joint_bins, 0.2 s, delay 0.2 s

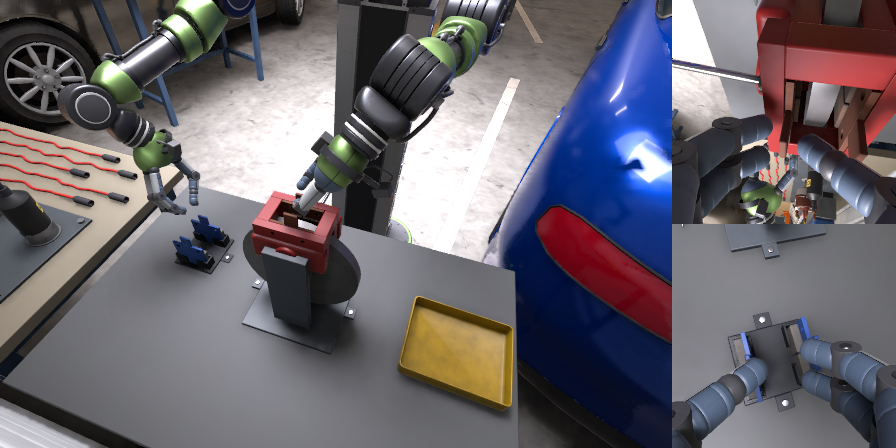R joints 19 18 58 18 -111 -19, 513 -266 154, 24 43 -87, 97 -20 17, 21, tips 0 -19 146, 12 19 146, -12 19 146. L joints -10 6 95 24 -62 -164, 539 19 294, -13 -54 -83, 99 -7 -10, 17, tips 0 18 145, 12 -16 146, -12 -16 146. Torso joints 836. Base. Camera 913 181 675, -64 -18 -74, -31 95 3

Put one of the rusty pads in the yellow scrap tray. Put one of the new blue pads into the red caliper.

124 135 107 128 142 127 43 128 128 128 128 128 128 128 128 128 128 128 128 128 128 128 34 128 128 128 128 128 128 128 128 128 128 128 128 128
